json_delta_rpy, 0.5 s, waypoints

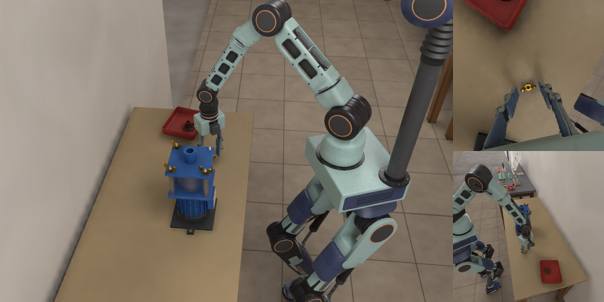R 376 -310 38, -1 0 -100, -97 -25 1, 53. Base. Camera 649 969 1212, -19 -72 -66, -97 25 0

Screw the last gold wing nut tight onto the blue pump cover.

{"arm": {"position": {"x": 0.4, "y": 0.3, "z": -11.5}, "rotation": {"roll": 0.0, "pitch": -0.1, "yaw": 0.0}, "grip": 0.21}, "base": {"forward": -0.1, "left": 0.2, "turn_left": 0.0}}
